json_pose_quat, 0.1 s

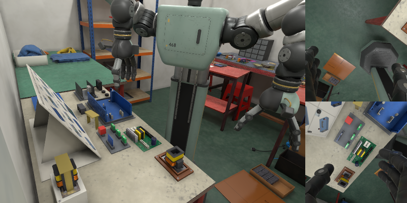R 436 -132 261, 1 1 -100, -98 -18 -1, 81, tips 0 -50 145, 23 48 147, 0 48 147, -23 48 147. L 425 365 189, 0 0 -100, 0 -100 0, 126, tips 0 76 145, 23 -74 147, 0 -74 147, -23 -74 147. Base. Camera 990 237 495, -83 -36 -43, -43 90 6
{"right": {"position": [0.436, -0.132, 0.261], "rotation": [0.005, -0.768, 0.641, 0.000], "gripper": 0.081, "thumb": [0.000, -0.050, 0.145], "index": [0.023, 0.048, 0.147], "middle": [0.000, 0.048, 0.147], "ring": [-0.023, 0.048, 0.147]}, "left": {"position": [0.425, 0.365, 0.189], "rotation": [0.001, 1.000, 0.000, -0.001], "gripper": 0.126, "thumb": [0.000, 0.076, 0.145], "index": [0.023, -0.074, 0.147], "middle": [0.000, -0.074, 0.147], "ring": [-0.023, -0.074, 0.147]}, "base": [0.000, 0.000, 0.000]}

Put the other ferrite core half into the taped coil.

{"right": {"position": [0.423, -0.190, 0.255], "rotation": [0.001, -0.815, 0.579, -0.002], "thumb": [0.000, -0.051, 0.145], "middle": [0.000, 0.049, 0.147]}, "left": {"position": [0.424, 0.365, 0.190]}}
